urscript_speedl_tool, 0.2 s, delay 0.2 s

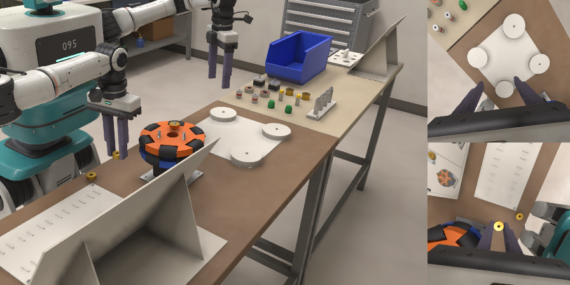R -223 561 942, 0 100 0, -92 0 39, 26. L 44 468 1285, 0 100 0, 45 0 -90, 87. Base. Camera 1520, 3 48 88, 100 -6 0

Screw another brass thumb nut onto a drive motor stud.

speedl(in_tool([-0.026, -0.097, -0.115, -0.02, 0.03, -1.20]), a=5) # right
rq_move(222) # right
speedl(in_tool([0.000, 0.000, 0.000, 0.00, 0.00, 0.00]), a=5) # left
rq_move(82) # left
set_base([0.000, 0.000, 0.00])
